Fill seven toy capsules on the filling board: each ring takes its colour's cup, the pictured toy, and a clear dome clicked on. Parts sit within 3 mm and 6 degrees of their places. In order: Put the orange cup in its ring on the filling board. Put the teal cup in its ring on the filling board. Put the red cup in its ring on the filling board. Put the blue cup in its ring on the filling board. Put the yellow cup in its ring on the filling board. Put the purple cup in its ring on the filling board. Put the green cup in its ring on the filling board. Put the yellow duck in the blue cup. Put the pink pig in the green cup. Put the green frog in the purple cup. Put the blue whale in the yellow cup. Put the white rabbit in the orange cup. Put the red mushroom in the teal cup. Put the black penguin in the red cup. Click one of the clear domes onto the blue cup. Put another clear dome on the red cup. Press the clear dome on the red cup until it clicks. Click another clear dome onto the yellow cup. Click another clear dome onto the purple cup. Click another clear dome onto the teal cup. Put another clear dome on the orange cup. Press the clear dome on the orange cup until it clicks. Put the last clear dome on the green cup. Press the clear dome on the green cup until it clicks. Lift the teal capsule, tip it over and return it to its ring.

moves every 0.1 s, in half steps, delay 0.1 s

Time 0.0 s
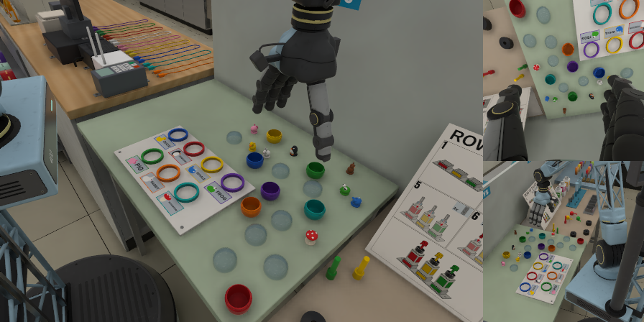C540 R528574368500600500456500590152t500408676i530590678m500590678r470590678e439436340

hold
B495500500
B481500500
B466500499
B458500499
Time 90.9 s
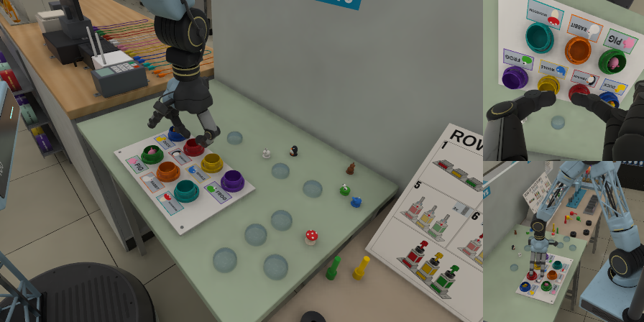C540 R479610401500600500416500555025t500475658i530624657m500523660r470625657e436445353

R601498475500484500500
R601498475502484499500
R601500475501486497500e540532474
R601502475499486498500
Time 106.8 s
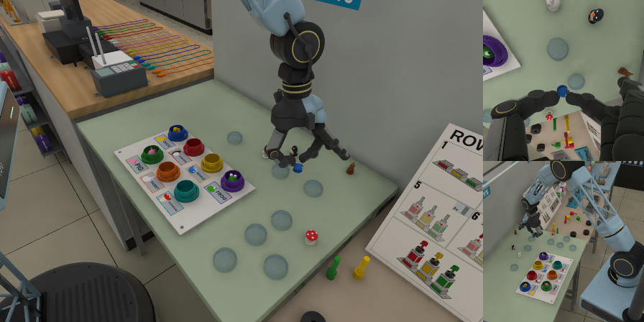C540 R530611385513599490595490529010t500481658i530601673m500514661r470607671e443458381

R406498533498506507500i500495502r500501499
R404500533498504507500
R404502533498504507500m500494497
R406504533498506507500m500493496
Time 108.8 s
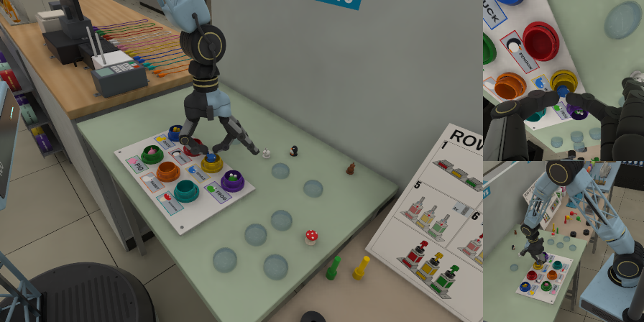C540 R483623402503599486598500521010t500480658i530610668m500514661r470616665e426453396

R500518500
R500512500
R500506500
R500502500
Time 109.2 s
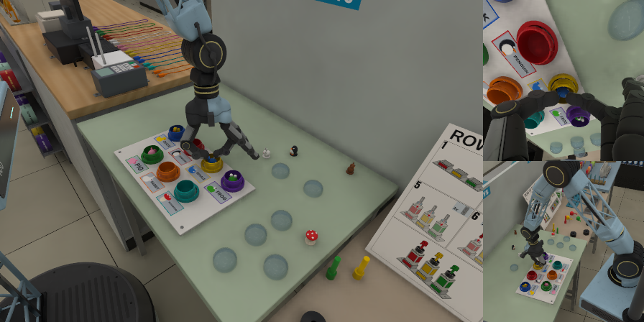C540 R483625402503599486598500521010t500481658i530610668m500514661r470616665e428454398

hold
hold
Rt500501500m500498499
Rt500501500m500499500
Rt500499500m500501500
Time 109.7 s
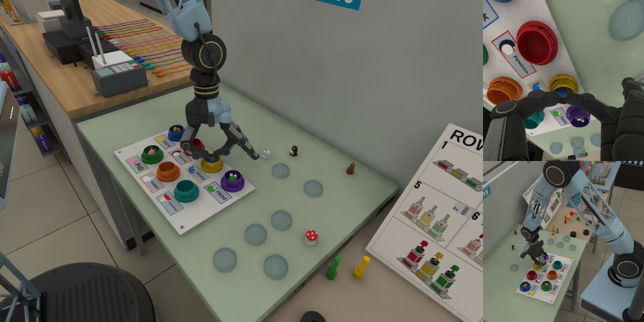C540 R483625402503599486598500521010t500481658i530610668m500514661r470616665e428454398

hold
Rt500498500m500502500
Rt500498500
R500496500t500498500
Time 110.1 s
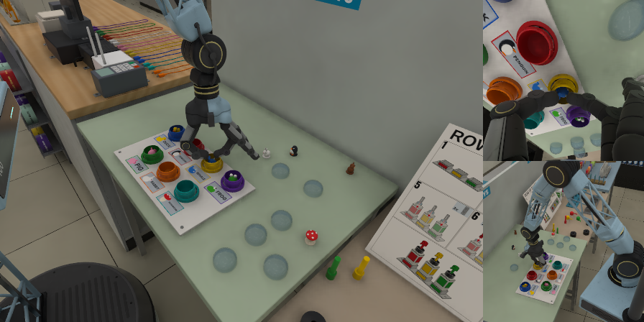C540 R483625402503599486598500521013t500480658i530610668m500516661r470616665e428455398

R500490500t500498501
R500480500t500499500i500503498m500502499r500502498
R500470500t500501500i500509494r500505496
R500468500t500502500i500511492r500507494
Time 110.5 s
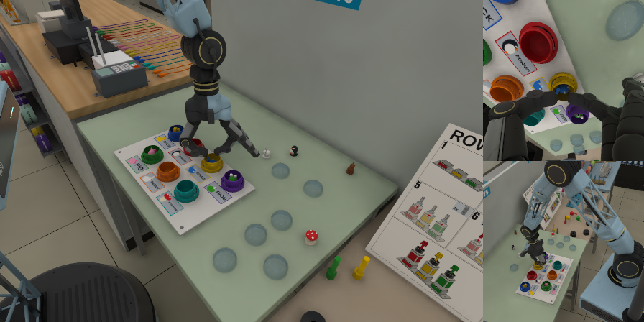C540 R483621402504599486598499521015t500478658i530614666m500517660r470618663e425452396

R500474500i500509492r500506495
R500486500i500505495r500503497
R500494500i500505496r500504496
Ri500505496
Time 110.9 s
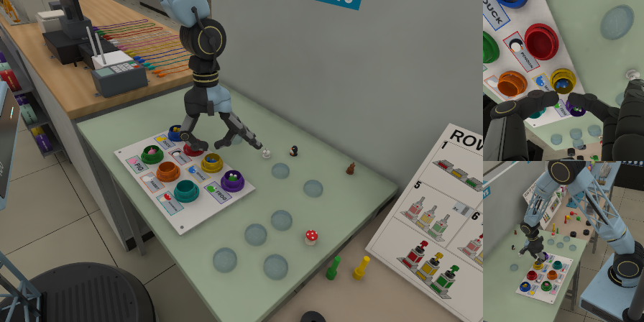C540 R483617402503599486598499521014t500480658i530619662m500518660r470621660e423450395

R500498500r500505496
Ri500504496
Ri500502498r500503497
hold
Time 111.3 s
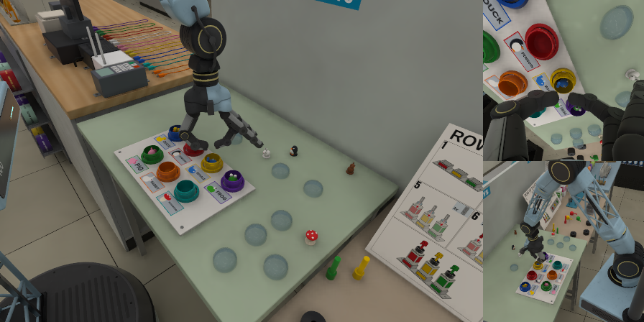C540 R483617402503599486598499521014t500480658i530624657m500518660r470625657e423450394

R504496501501506502500t500496500m500504500
R511488503501514502500t500493500m500507500
R525482507503526501500
R542482514506540500500
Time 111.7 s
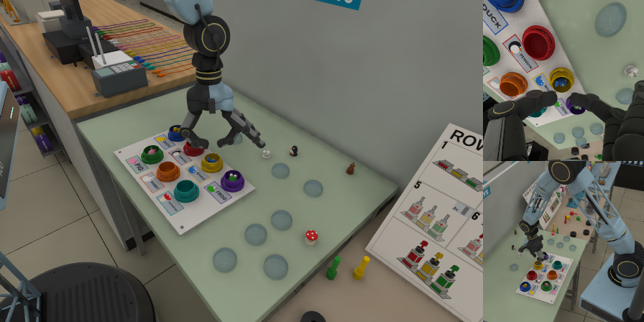C540 R486615403501599487599500510025t500475658i530624657m500523660r470625657e423450394

R558488517506552500500
R568492520506560498500
R573496523508562498500
R575500524507562496500
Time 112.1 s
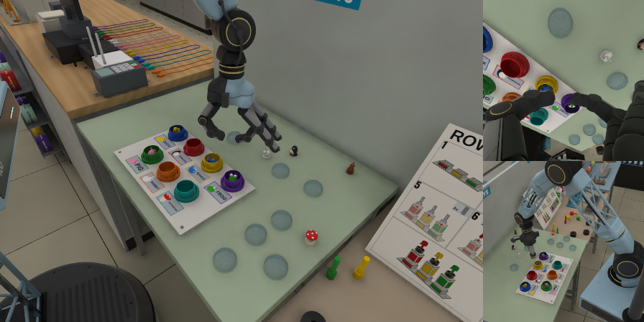C540 R499613408497600492595500467028t500473658i530624657m500525660r470625657e429455396

R576506521507562496500
R575510524507560496500
R568514522506556494500
R556518517504548494500
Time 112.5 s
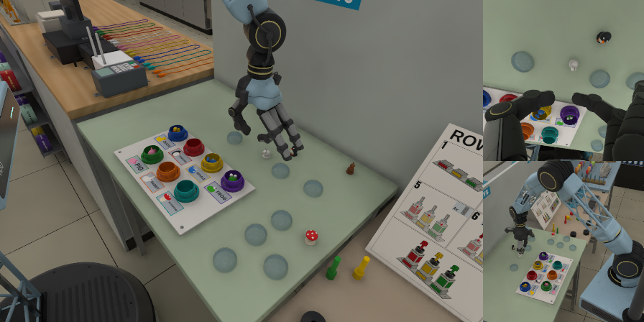C540 R515615413498600498570500429028t500473658i530624657m500525660r470625657e436463402

R540520512504534494500
R527522506503520495500
R516518503501510497500
R505514503
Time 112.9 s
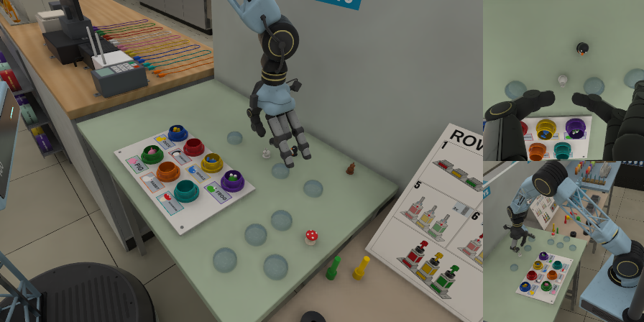C540 R522619415499600500556500417028t500473658i530624657m500525660r470625657e440469405

R501506502
hold
hold
R500518500500498500500t500506500m500496500
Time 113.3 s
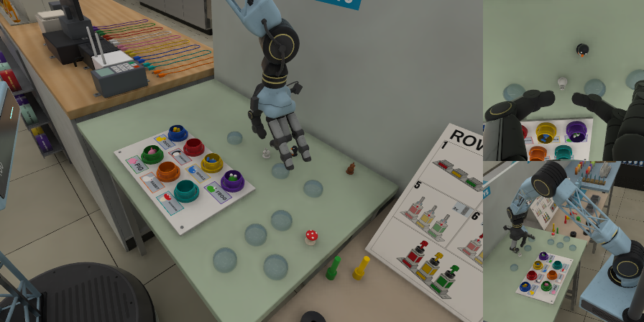C540 R522620415500600500556500417028t500474658i530624657m500525660r470625657e440470405

R500534500500494500500t500507500m500495500
R500538500500494500500m500495500
R500530500m500495500
R500518500t500502500m500495500
